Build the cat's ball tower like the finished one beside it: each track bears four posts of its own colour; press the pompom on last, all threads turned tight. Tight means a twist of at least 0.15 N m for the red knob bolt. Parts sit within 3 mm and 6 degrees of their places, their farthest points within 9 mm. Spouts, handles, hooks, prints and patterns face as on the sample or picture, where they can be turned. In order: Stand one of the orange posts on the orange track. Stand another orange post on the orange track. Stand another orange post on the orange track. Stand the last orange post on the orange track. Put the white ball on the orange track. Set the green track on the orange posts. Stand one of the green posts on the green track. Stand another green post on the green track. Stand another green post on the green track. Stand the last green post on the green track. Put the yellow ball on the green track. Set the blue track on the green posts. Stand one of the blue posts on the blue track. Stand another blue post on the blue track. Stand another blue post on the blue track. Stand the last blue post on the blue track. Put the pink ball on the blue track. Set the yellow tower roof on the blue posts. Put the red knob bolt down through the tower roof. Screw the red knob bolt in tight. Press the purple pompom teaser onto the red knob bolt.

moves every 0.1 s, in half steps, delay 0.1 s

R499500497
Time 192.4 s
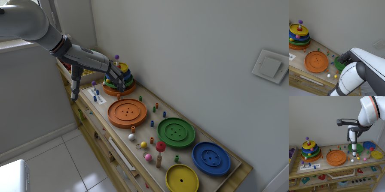C537 R458589379500600500587501549136t521485675i530648677m506649678r482650673l460647646e364520279

B504499502
R499498497 B515497509
B531495518
B546494526
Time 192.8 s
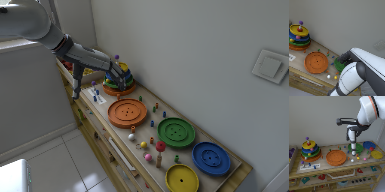C537 R461588383500600500586500551136t521484675i530648677m506649678r482650673l460647646e370519282

B554494530
B555494531
B547495526
B536496520
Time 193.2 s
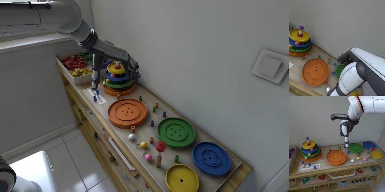C537 R473589401499600499581501558136t521484675i530648677m506649678r482650673l460647646e392519292

B520498512
hold
hold
hold
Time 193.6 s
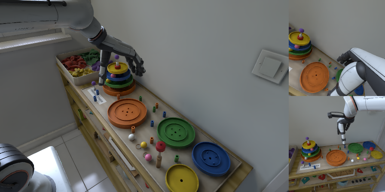C537 R475589405500600499580501560136t521484675i530648677m506649678r482650673l460647646e396519295

hold
hold
hold
hold
hold
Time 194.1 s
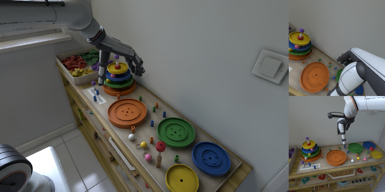C537 R475589405500600499580501560136t521484675i530648677m506649678r482650673l460647646e396519295

R501508498e500508500
R501522498e500522500
R501536498e500536500
R498546499e500542500
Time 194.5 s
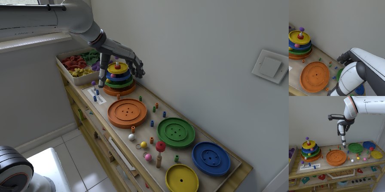C537 R475593405500600499580501560136t521484675i530648677m506649678r482650673l460647646e396524295

R498552499e500542500
R501546498e500540500
R501538498e500540500
R501538498e500542500
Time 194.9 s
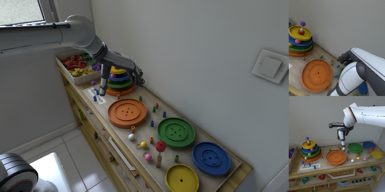C537 R475604405500600499580501560136t521484675i530648677m506649678r482650673l460647646e396533295

R501540498e500542500
R501536498e500540500
R500536500e500540500
R498536499e500542500
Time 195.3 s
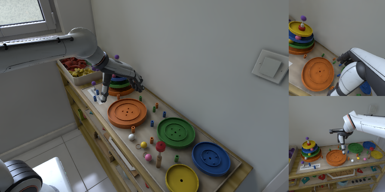C537 R475612405500600499580501560136t521484675i530648677m506649678r482650673l460647646e396541295

R499526497e500540500
R501510498
hold
hold
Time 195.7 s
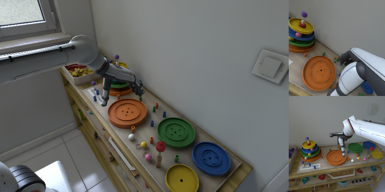C537 R475616405500600500580500560136t521484675i530648677m506649678r482650673l460647646e396547295

hold
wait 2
Rr500498500
Ri502500500m501500500r500472500l501489505
Ri503500500m502500500r501427480l505450508
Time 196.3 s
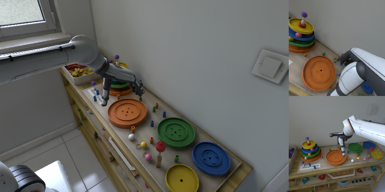C537 R475616405500600499580501560136t521485675i530648677m506649678r482647673l460646646e396546295

Ri503500500m503500500r503416438l510416479
Rr503448428l509428439
Rr502485455l508470440
Rl500499467
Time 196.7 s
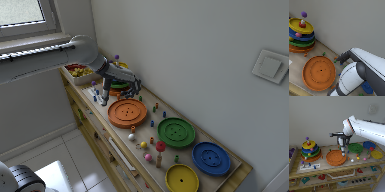C537 R475616405500600499580501560136t521484675i533648677m509649678r485557604l471554606e396546295

Rr501500497l500501489
R502500496500498500500t500502501i500494501m500497500r500501494l500500494
R514508487500490500500t500508501i500489501m500492500
R528516474500482500500t500513501i500487500m500488500
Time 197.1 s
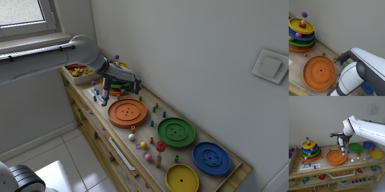C537 R475616405500600499579501561136t521485675i533643678m509647678r486557595l470556585e395546295

R540524463500474500500t500513501i500489500m500488500
R545530458500468500500i500489500m500488500
R547536455500466500500i500488500m500488500
R546534457503466499500i500489500m500488500
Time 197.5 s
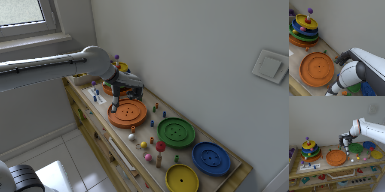C537 R484622397499600499564501577106t522501679i533627678m509631678r486557594l470556585e393546298

R549536456501466498500t500502498i500488500m500488500
R549536456501466498500t500509499i500488500m500488500
R548534458500464500500t500511500i500488500m500488500
R548534458500464500500t500512500i500488500m500488500
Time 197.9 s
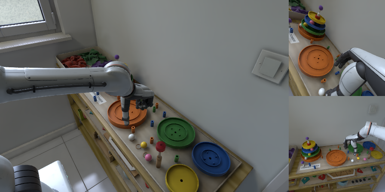C537 R493629390500600500545500589088t522505677i533613678m509616678r486557594l470556585e396545304

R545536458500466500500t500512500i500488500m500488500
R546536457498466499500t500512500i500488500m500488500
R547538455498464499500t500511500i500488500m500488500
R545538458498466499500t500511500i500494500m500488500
